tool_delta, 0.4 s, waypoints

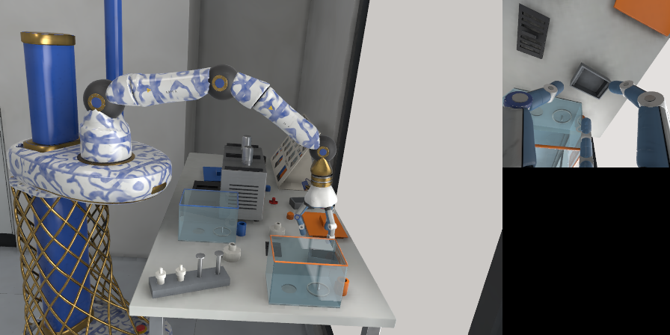R 247 528 1027, 11 99 -2, 98 -11 -14, 77, tips 0 -47 146, 40 23 146, -40 23 146. Base. Camera 1349, 3 32 95, 100 -9 0

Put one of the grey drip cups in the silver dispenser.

R500508506498499503501t500500500i499500500m501500500 B500500500
